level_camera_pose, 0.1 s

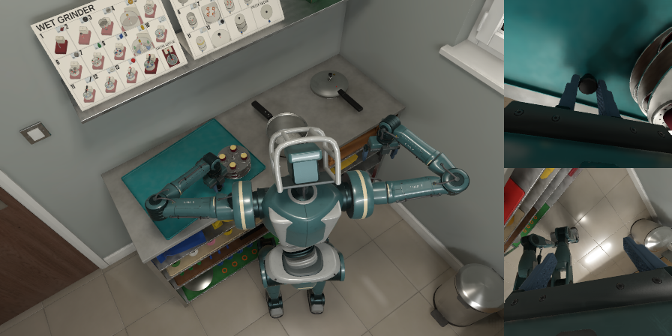R 447 1304 921, 0 100 0, 100 0 7, 110. L -260 1466 898, 1 100 -1, 69 0 72, 28. Base. Camera 1498, -6 82 56, 100 7 0
R612826480500600500600500507110 L435866475501600499569500572028 B500500500

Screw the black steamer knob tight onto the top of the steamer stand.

L435865475501600499569500572000
